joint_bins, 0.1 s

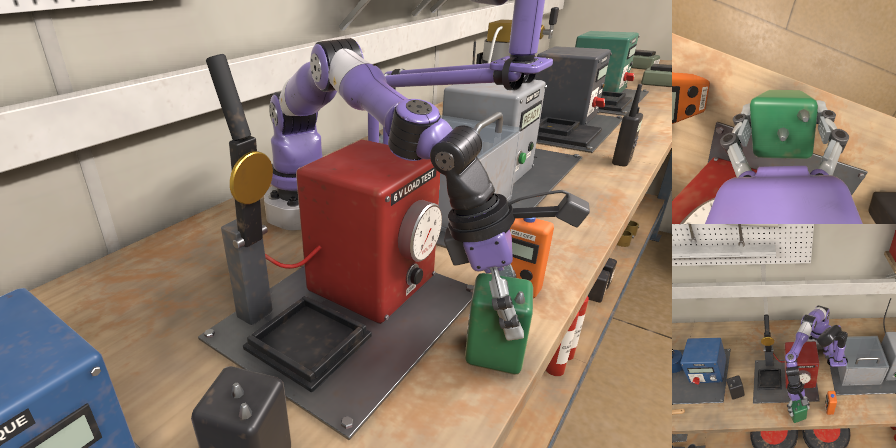R joints -63 56 53 -28 53 156, 146 480 922, -14 35 -92, 92 39 0, 67. Camera 612 613 1287, -67 -57 -48, -63 77 -4

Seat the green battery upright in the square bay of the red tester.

129 126 119 122 140 120 170
